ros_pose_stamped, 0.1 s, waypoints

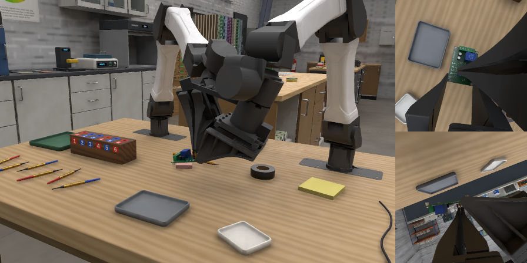R 418 76 104, 85 20 -48, -12 97 19, 2. L 415 94 94, 5 -40 -92, -99 -16 1, 49. Camera 961 411 293, -83 -51 -24, -53 85 2
right_pose: {position: {x: 0.4179, y: 0.0764, z: 0.1039}, orientation: {x: -0.002, y: 0.860, z: 0.113, w: 0.497}}
right_gripper: {position: 0.0022}
left_pose: {position: {x: 0.4153, y: 0.0944, z: 0.0937}, orientation: {x: 0.747, y: -0.633, z: 0.151, w: 0.137}}
left_gripper: {position: 0.0490}

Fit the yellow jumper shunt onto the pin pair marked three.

right_pose: {position: {x: 0.4167, y: 0.0760, z: 0.1053}, orientation: {x: -0.002, y: 0.860, z: 0.112, w: 0.497}}
right_gripper: {position: 0.0023}
left_pose: {position: {x: 0.4140, y: 0.0940, z: 0.0953}, orientation: {x: 0.745, y: -0.634, z: 0.152, w: 0.142}}
left_gripper: {position: 0.0394}
